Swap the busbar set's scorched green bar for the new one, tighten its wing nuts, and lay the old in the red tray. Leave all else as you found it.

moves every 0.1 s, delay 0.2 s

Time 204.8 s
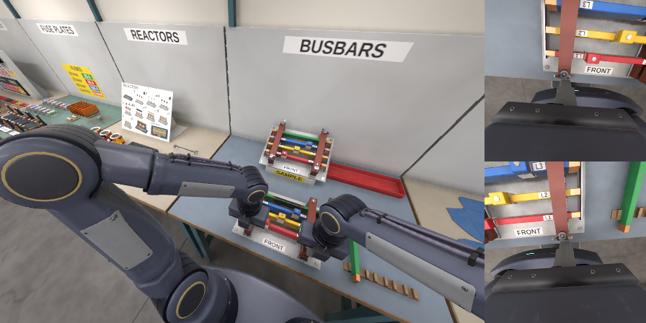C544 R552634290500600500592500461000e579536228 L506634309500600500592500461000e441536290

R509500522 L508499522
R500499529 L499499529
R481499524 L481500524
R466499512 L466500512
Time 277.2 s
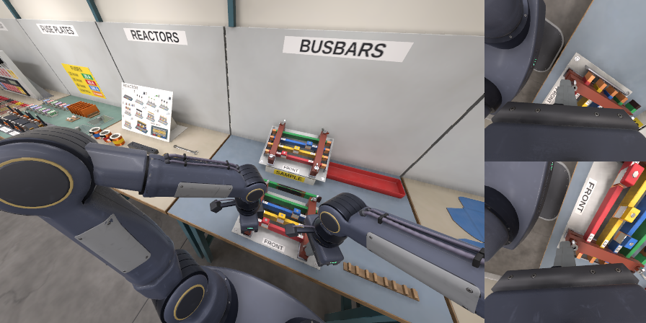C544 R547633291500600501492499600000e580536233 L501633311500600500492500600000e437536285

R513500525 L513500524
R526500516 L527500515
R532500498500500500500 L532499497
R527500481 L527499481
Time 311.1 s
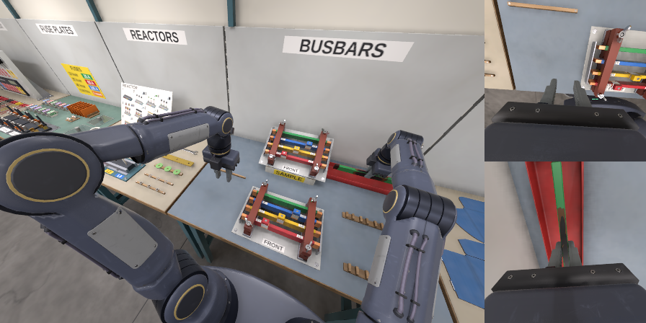C544 R642640373510597522461524411012e593580294 L482613346500600500592500460033e437536284

R498496499
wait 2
R499497498
hold
R499498498
R499502498
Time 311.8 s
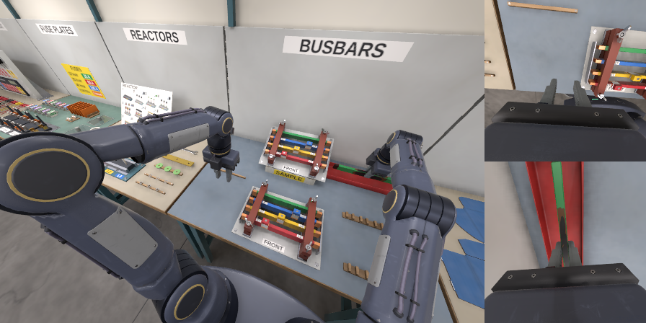C544 R642640373510597522461524411012e593580294 L482613346500600500592500460033e437536284

R499507498
R499514498
R499519498
R499518498
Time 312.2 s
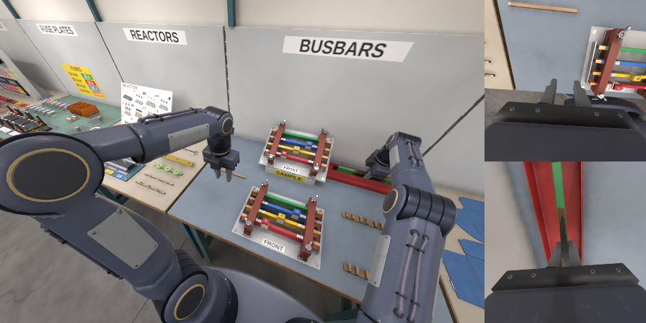C544 R642643373510597522461524411012e593580294 L482613346500600500592500460033e437536284

R499513499501500500520
R499505499
R499500498500500500500
hold
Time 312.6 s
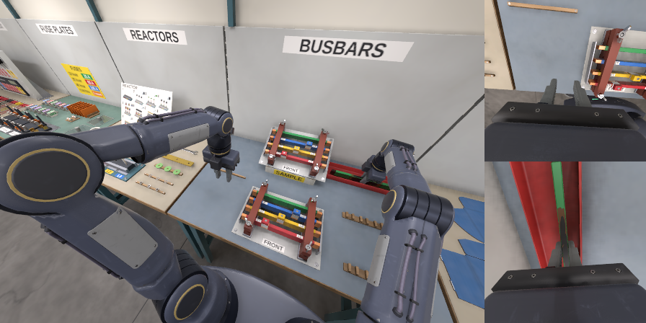C544 R642651373510597522461525411012e593581294 L482613346500600500592500460033e437536284

hold
hold
R499501499
hold
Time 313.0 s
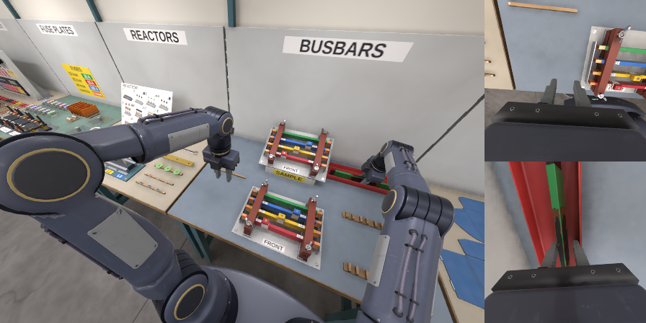C544 R642650373510597522461525411031e594581295 L482614346500600500592500460033e437536284

hold
hold
R500495498
R499487498500500500513
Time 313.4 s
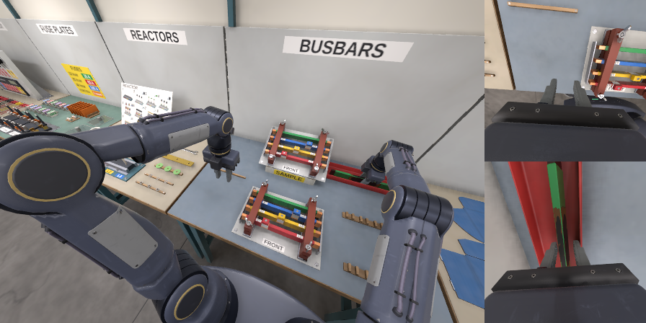C544 R642650373510597522462524411031e594581295 L482614346500600500592500460033e437536284

R499473497
R498464496500500500500
R495461488499500501500
R490464478497500501500
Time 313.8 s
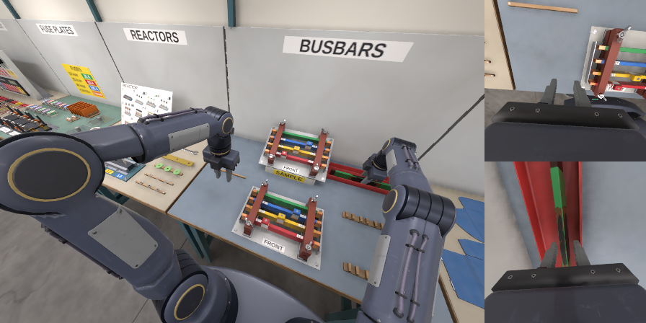C544 R642643372510597522461524411032e593578294 L482613346500600500592500460033e437536284

R485470465496500502500
R481476455495500502500
R478481448494500503500
R476482445493500503500
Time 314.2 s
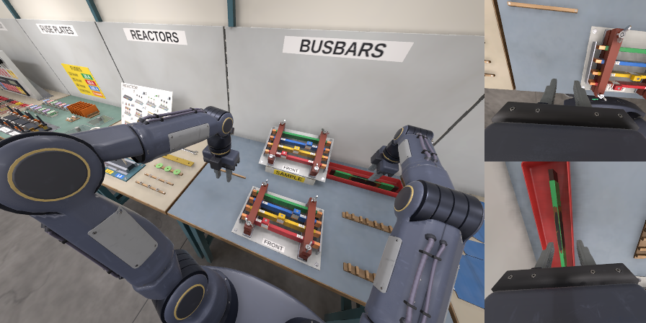C544 R637630362508598518461520410044e589563284 L482614346500600500592500460033e437536284

R477482444492500503500
R476482444492500503500
R478483447493500503500
R480485452494500503500
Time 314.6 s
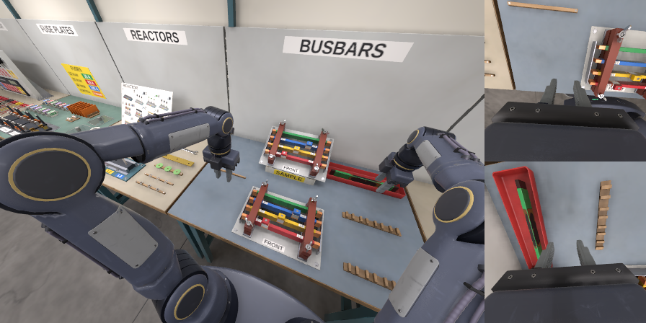C544 R628623340504600509461510409044e583547268 L482613347500600500592500460033e437536284

R484488461494500502500
R488491473496500502500
R493494485
R498497493
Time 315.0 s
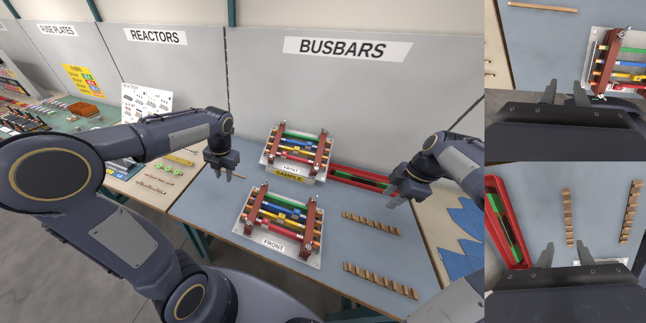C544 R620617323501600501461502408044e580540256 L482613347500600500592500460033e437536285

R499499497499500500500
hold
hold
hold
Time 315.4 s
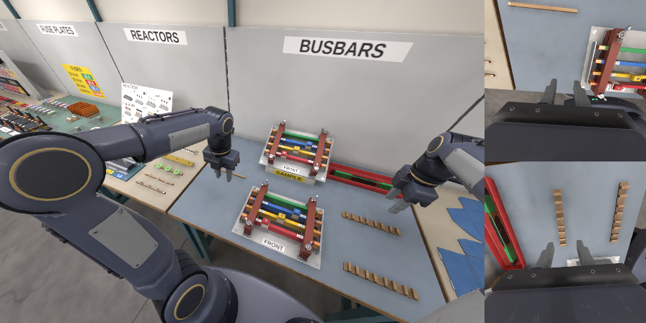C544 R619616320500600500460500408044e580540255 L482613347500600500592500460033e437536285

hold
hold
hold
R500500499
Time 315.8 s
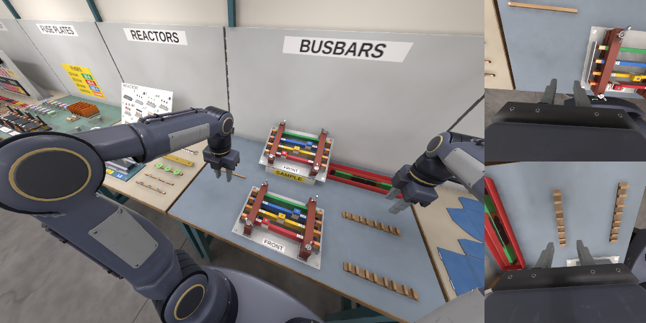C544 R619616320500600500460500408044e580540255 L482613347500600500592500460033e437536285

hold
hold
hold
hold
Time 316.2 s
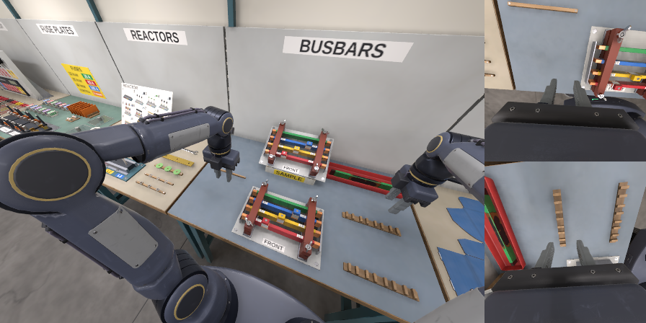C544 R619617320500600500460500408044e580540255 L482613347500600500592500460033e437536285

done
